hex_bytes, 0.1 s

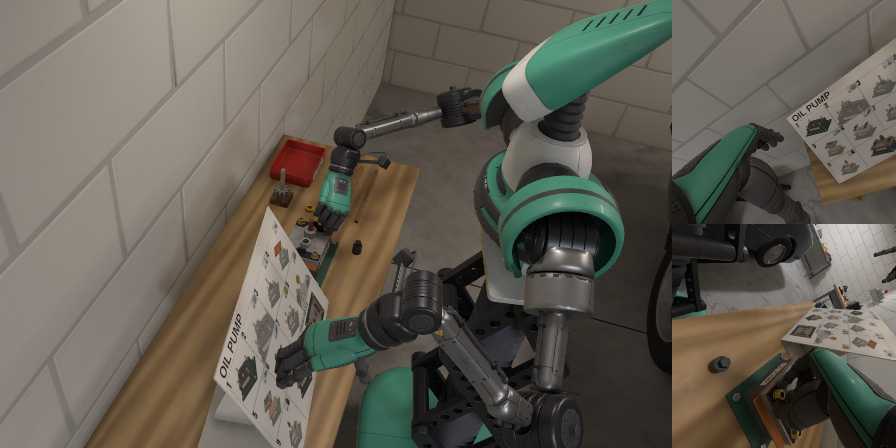R 90 1049 1151, -30 95 -2, 9 1 -100, 8, tips 12 30 124, 16 60 125, 7 44 68, -9 40 60, -21 39 55. L 68 790 553, 0 100 0, 100 0 -9, 96, tips 15 12 123, 21 -106 124, 4 -106 125, -13 -107 122, -28 -104 102. Base. Camera 1132, 7 67 74, 99 -11 0

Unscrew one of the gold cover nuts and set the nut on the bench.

80080080089E7F8A2DEE181E81B8017F380280A7F47F48598018018547FC802848800800800800800800000800800800800800800800800800800800800800800800800800800
